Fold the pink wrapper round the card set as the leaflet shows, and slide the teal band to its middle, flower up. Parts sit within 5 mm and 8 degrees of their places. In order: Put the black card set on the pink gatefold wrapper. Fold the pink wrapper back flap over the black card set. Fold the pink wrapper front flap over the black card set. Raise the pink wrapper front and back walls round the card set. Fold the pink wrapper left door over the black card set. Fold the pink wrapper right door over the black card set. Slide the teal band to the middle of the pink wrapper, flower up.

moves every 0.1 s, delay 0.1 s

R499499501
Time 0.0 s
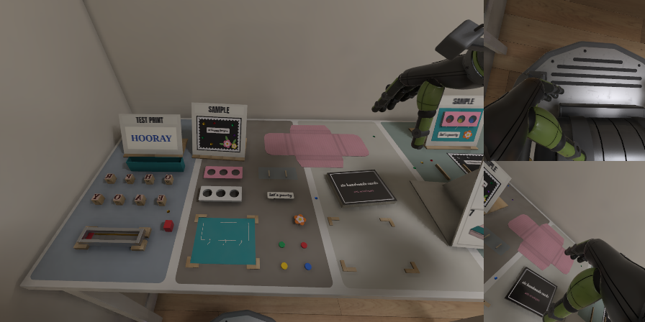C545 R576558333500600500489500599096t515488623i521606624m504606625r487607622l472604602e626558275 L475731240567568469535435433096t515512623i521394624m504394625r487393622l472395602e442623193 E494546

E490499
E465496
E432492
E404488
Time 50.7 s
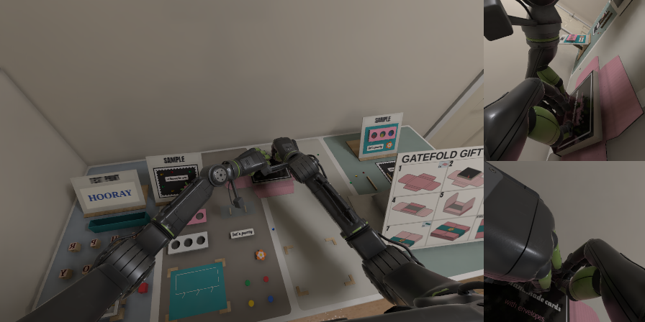C549 R533645383493590543483457589000t516539624i521551624m505551625r488551621l473549609e579618276 L518647370529580553417549472016t513467622i521436625m504435625r488435621l473433609e442613279 E493549

Lt513533503
Rt501516494i500494498m500494497
R501501500498500500500t500506498i500498499m500498499r500499500
R501500499496500500500t500499500i500501500m500501500r500501500l500501500 Lt513532503
R501500499494501499500t500497500i500503500m500503500r500503500l500503500
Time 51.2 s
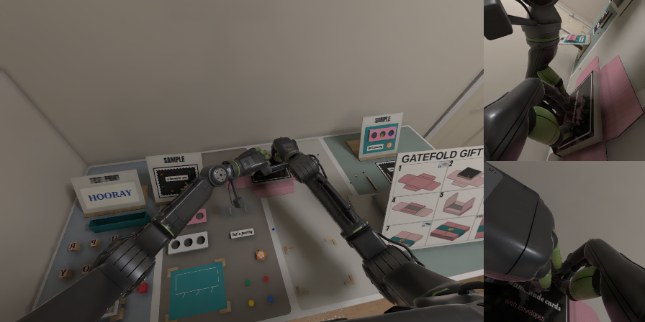C549 R533645383493591541483459589000t515538624i521552625m505552626r488552621l473549609e580618277 L518647370529580553417549472016t513467622i521436625m504435625r488435621l473433609e442613279 E493549

R501500500492501499500t500495500i500505500m500504500r500505500l500505500
R500500500491500498500t500485499i500515500m500513499r500517500l499518501 Lt513531503
R500501500491500498500t500483500i500520501m500520500r500515500l500523500 Lt513531504
R500501500491500499500t500487500i500515501m499519499l500519500
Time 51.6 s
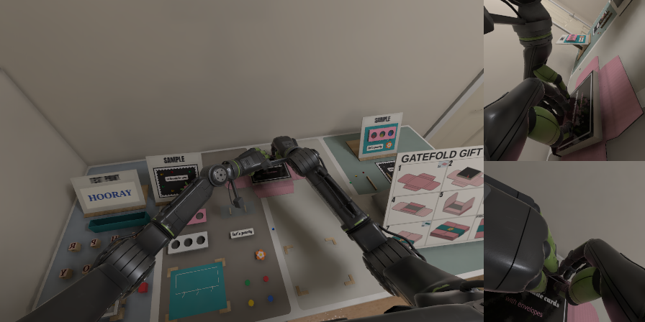C549 R533645382496595532483468593017t515529624i521562625m505561625r488562621l472561610e580616280 L518647371529580553417549472016t513467622i521436625m504435625r488435621l473433609e442613279 E493549

R500500500492500499500m499510499r500509500l501510499 Lt513530504
R500500500492500498500m499502500
R500500501491500498500m500498501l500502500 Lt513531503
R500500501491500499500
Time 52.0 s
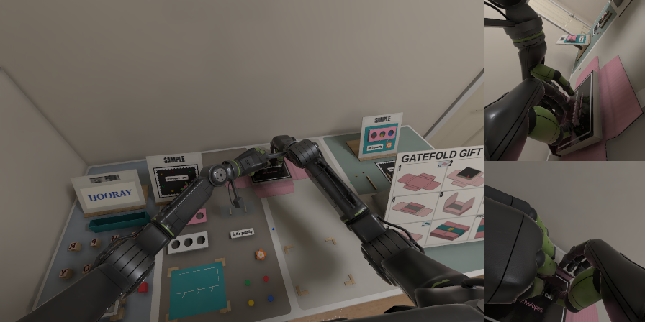C549 R533645381498598520482480596039t515520624i521573626m504575625r488573621l473575609e580614284 L518647371529580553417549472016t513466623i521436625m504435625r488435621l473433609e442613279 E493549

R500500501492500499500m500499500 Lt513532503
R500501500492500499500
R500501500491500499500
R501501500491500498500 Lt513533503
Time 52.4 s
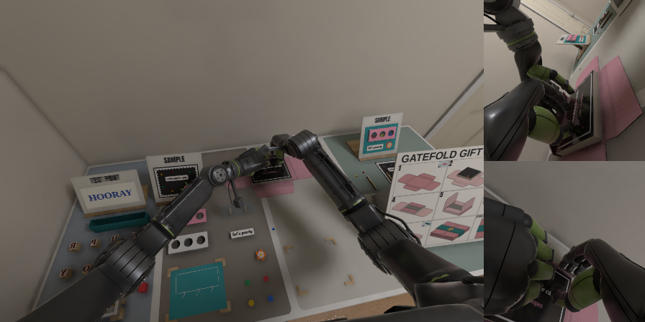C549 R533644380499600508482492598039t515520624i521573626m504574625r488574621l473576609e578611288 L518647370529580553417549472016t513466623i521436625m504435625r488435621l473433609e442613279 E493549

R500500500492500498500t500499500i499502499m500501500r500501500l500501500
R500500499492500499500
R500501498493500499500t500496500i500504500m500504500r500504500l500504500 Lt512534502
R501502496494500499500m500504500
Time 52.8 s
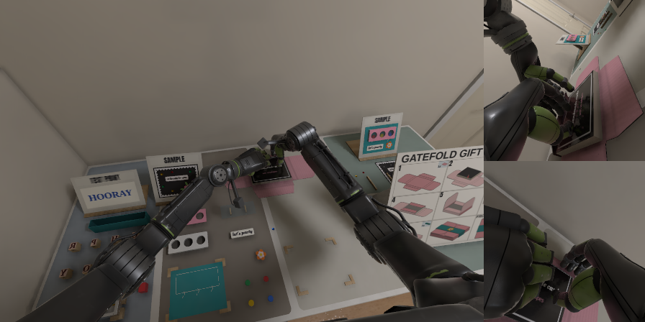C549 R533644378502600496482504598041t515519624i521575625m504575625r488575621l472577609e577609293 L518647370529580553417549472016t513466623i521436625m504435625r488435621l473433609e442613279 E493549

R501502495494500499500t500495500i500504500m500506500r500505500l500505500
R501502495494500499500i500503500m500505500r500504500
R500503495495500499500t500496500i500504500m500505500r500504500l500504500
R500505495497500500500t500496500i500504500m500504500r500504500l500504500
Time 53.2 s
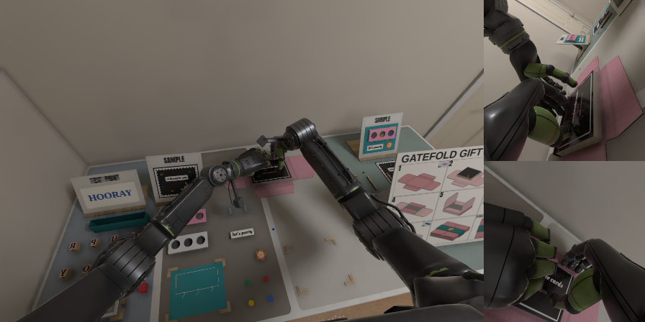C549 R534645375503599488483512598052t515514624i521579625m504583625r488580621l472582610e576608294 L518647370529580553417549472016t513467622i521436625m504435625r488435621l473433609e442613279 E493549

R501506496498500500500t500495500i500505500m500505500r500504500l500504500 Lt513533503
R502507496t500495500i500505500m500505500r500505500l500504500
R501508496t500495500i500504500m500505500r500504500l500503500 Lt513532503
R501508497t500496500i500504500m500505500r500504500l500504499
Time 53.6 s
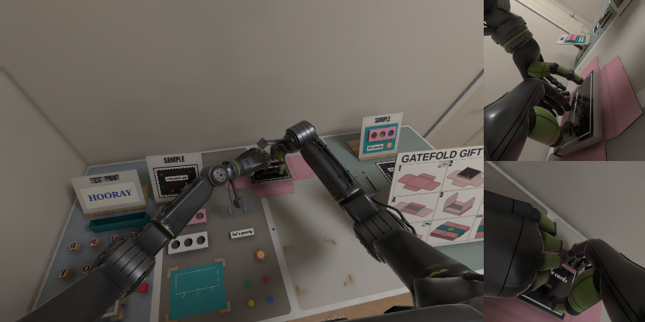C549 R534646373503599487483513598064t515508624i521585625m504589625r487586621l472589609e576609293 L518647371529580553417549472016t513467622i521436625m504435625r488435621l473433609e442613279 E493549

R501508497t500495500i500505500m501505500r500504500l500503499
R501509498t500496500i500507500m501506500r500504500l500504499 Lt513531504
hold
R501508500i501506500
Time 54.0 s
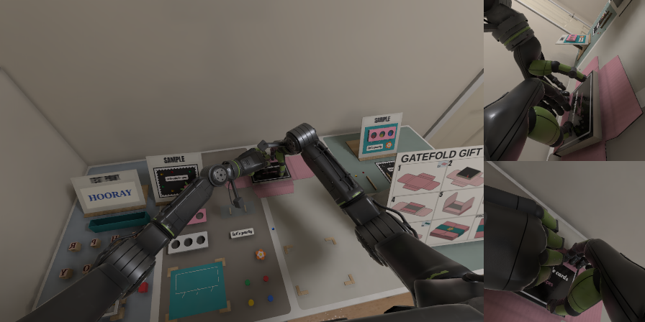C549 R534646372503599488483512598071t515504624i521588625m504592624r487590621l472592608e577609292 L518647371529580553417549472016t513467622i521436625m504435625r488435621l473433609e442613279 E493549

Rt500497500i501509500m500506501r500504500l500504499 Lt514531503
R501508502t500497500i501509500r500503500 L498523497
R500508504i501509499
Ri501507499 Lt514532503
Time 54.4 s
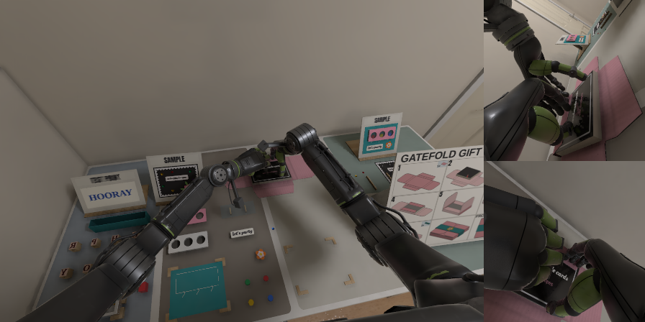C549 R534646373503599488483512598079t515501624i521595626m504596625r487594621l472595607e577609292 L518647371529580553417549472016t513466623i521436625m504435625r488435621l473433609e442613279 E493549

Ri500505499m500502501
Ri500502500
Ri499497500 Lt514533503
R501507501t500497500i500497500m500506501r500503500l500502499
R501505503
R500502506t500495500i500501500m499509501r500505500l500504498 Lt514534503
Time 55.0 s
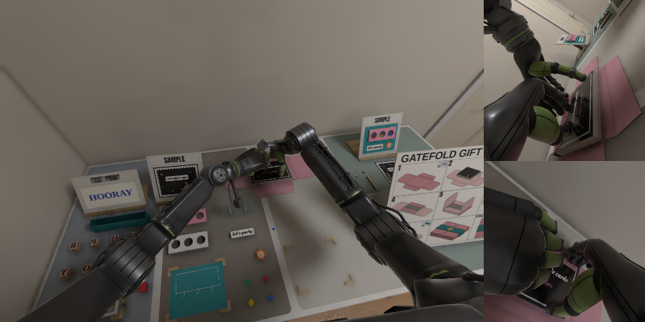C549 R534646373503599488483512598081t515500624i521597625m504594625r487594621l472596607e577609292 L518647371529580553417549472016t513466623i521436625m504435625r488435621l473433609e442613279 E493549

R498495513t500496500i500503501m499511501r500504500
R497487519m499511500
R497477516t500498500i500502500m500506500r500502500 Lt514534502
R499473508501500500500t500498500i500501500m500499500r500502500l500501500 Lt514534502
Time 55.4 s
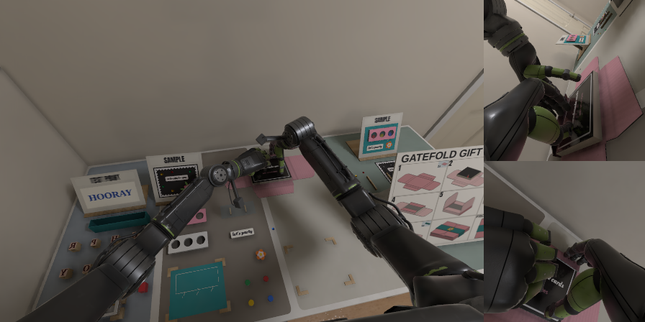C549 R533642378504599486483514597093t515494624i521600626m504605626r487600621l472599605e574605298 L519647370529580553417549472016t513467623i521436625m504435625r488435621l473433609e442613279 E493549

R501480498504500501500m500496500
R503491492507500502500t500499500i500502500r500502500l500502499 Lt514535502
R503498490509500502500
R503500490510500502500
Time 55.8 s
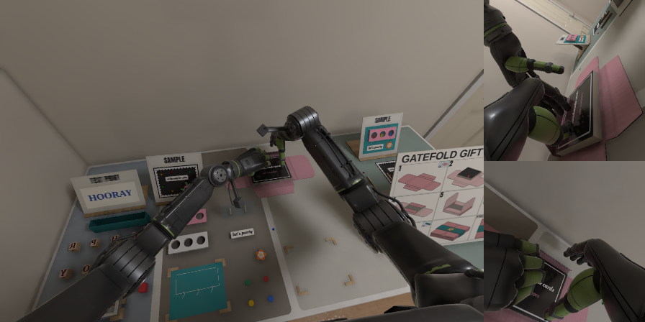C549 R533635377502600492482508598095t515492624i521601625m504602625r487601622l472601604e576606296 L518647370529580553417549472016t513467622i521436625m504435625r488435621l473433609e442613279 E493549

R503500490510500502500
R502500489510500502500t500499500 Lt514534503
R502500489510500502500m500501500e515508480 Lt514533503
R502501490510500501500
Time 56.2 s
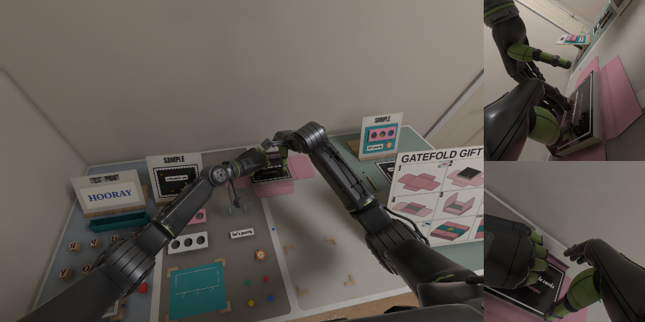C549 R534634372499600508483492598095t515492624i521602625m504602625r487602622l472602604e582611287 L518647370529580553417549472017t513467622i521436625m504435625r488435621l473433609e442613279 E493549

R502501490509500501500
R502501489509500502500 Lt514532503
R502501489510500502500
R502501490510499502500 Lt515531503
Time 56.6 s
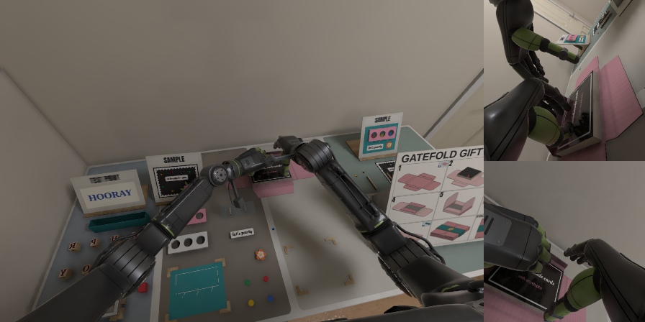C549 R535634367496597524483475595096t515491624i521602625m504603625r487602622l472602604e588615275 L518647371529580553417549472017t513467622i521436625m504435625r488435621l473433609e442613279 E493549

R502501490510499502500 Lt515531504
R502501490510500502500
R502501490510500502500 Lt515530504
R502501490509500502500
